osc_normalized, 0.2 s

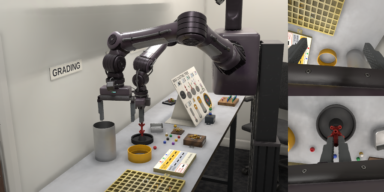R 483 -17 117, 0 -1 -100, 3 -100 1, 9. L 486 396 272, -1 0 -100, 100 0 -1, 110. Base. Camera 134 1566 696, 20 -94 -27, -98 -20 -2

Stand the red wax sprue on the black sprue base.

[-0.005, 0.003, -0.005, 0.000, 0.000, 0.000, 0.64, -0.004, 0.001, 0.001, 0.000, 0.000, 0.000, -1.00, 0.000, 0.000, 0.000]
